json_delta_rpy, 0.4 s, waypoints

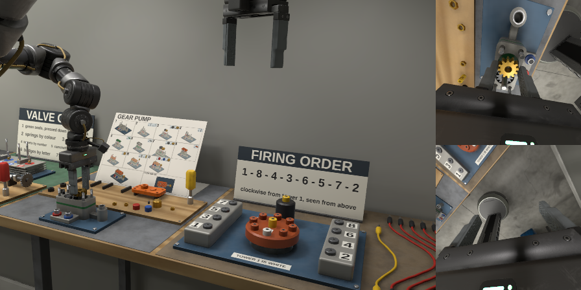R 499 -389 486, 0 0 -100, 0 -100 0, 110. L 397 242 90, 0 0 -100, -88 -48 0, 39. Camera 36 -891 484, 60 77 -22, 79 -61 3

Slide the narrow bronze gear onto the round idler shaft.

{"right": {"position": {"x": -0.5, "y": -0.5, "z": -1.0}}, "left": {"position": {"x": 0.0, "y": 0.0, "z": -10.0}, "rotation": {"roll": 0.0, "pitch": -0.3, "yaw": -0.5}, "grip": 0.26}}
